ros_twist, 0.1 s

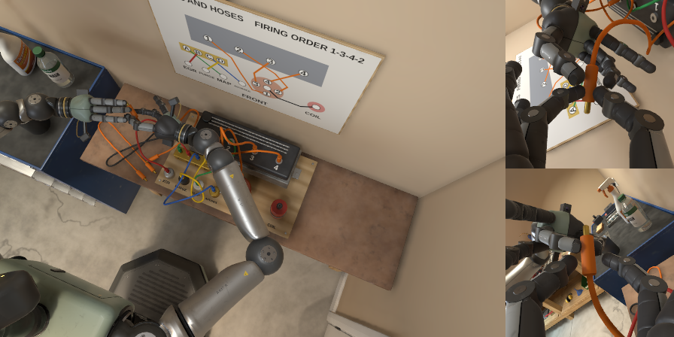R 605 102 337, -1 100 -1, 75 0 -66, 26, tips 0 -23 145, 23 103 129, 0 21 147, -23 103 129. L 607 125 350, 42 -89 -18, 39 35 -85, 7, tips 0 13 144, 23 -78 145, 0 -12 146, -23 -77 145. Base. Camera 308 -400 1309, 27 11 -96, 38 -93 0

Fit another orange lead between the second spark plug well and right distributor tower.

right_twist: {linear: {x: -0.001, y: -0.012, z: 0.003}, angular: {x: 0.00, y: 0.00, z: 0.00}}
right_gripper: {position: 0.026}
right_thumb: {thumb_x: 0.000, thumb_y: 0.000, thumb_z: 0.000}
right_index: {index_x: 0.000, index_y: 0.000, index_z: 0.000}
right_middle: {middle_x: 0.000, middle_y: 0.000, middle_z: 0.000}
right_ring: {ring_x: 0.000, ring_y: 0.000, ring_z: 0.000}
left_twist: {linear: {x: 0.000, y: 0.000, z: 0.000}, angular: {x: 0.00, y: 0.00, z: 0.00}}
left_gripper: {position: 0.000}
left_thumb: {thumb_x: 0.000, thumb_y: 0.000, thumb_z: 0.000}
left_index: {index_x: 0.000, index_y: 0.000, index_z: 0.000}
left_middle: {middle_x: 0.000, middle_y: 0.000, middle_z: 0.000}
left_ring: {ring_x: 0.000, ring_y: 0.000, ring_z: 0.000}
cmd_vel: {linear: {x: 0.000, y: 0.000}, angular: {z: 0.00}}
